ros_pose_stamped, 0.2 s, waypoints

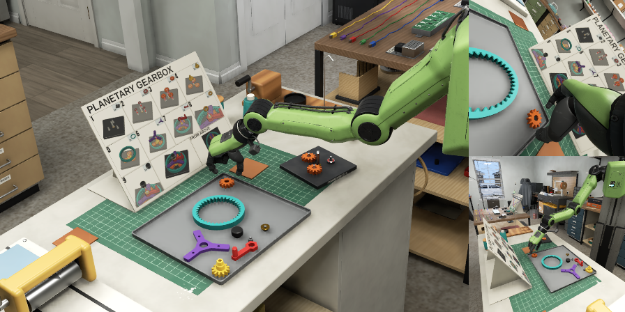R 679 -280 49, 3 -27 -96, 99 11 0, 31, tips 15 15 125, 15 78 126, 7 43 74, -10 40 66. Base. Camera 96 1214 1060, 30 -80 -52, -95 -32 -6
pose: {position: {x: 0.6795, y: -0.2799, z: 0.0488}, orientation: {x: 0.663, y: 0.736, z: -0.091, w: 0.104}}
gripper: {position: 0.0306}
thumb: {thumb_x: 0.0149, thumb_y: 0.0153, thumb_z: 0.1248}
index: {index_x: 0.0151, index_y: 0.0785, index_z: 0.1256}
middle: {middle_x: 0.0066, middle_y: 0.0432, middle_z: 0.0737}
ring: {ring_x: -0.0098, ring_y: 0.0403, ring_z: 0.0665}
base: {forward: 0.0000, left: 0.0000, turn_left: 0.000}

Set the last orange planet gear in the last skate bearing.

pose: {position: {x: 0.6803, y: -0.2793, z: 0.0458}, orientation: {x: 0.671, y: 0.730, z: -0.086, w: 0.096}}
gripper: {position: 0.0305}
thumb: {thumb_x: 0.0150, thumb_y: 0.0153, thumb_z: 0.1248}
middle: {middle_x: 0.0066, middle_y: 0.0433, middle_z: 0.0733}
ring: {ring_x: -0.0098, ring_y: 0.0403, ring_z: 0.0666}
